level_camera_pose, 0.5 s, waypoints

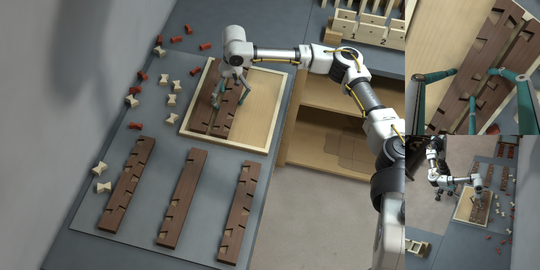R 123 1419 1325, -3 100 1, -96 -3 26, 87, tips 0 -50 199, 43 25 200, -43 25 199. Base. Camera 2259, 2 78 63, 100 -2 0
R531855581497600501404497526087t500500500i500500500m500500500 B500500500

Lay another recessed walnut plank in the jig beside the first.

R530852581473596507407472525088i501501500
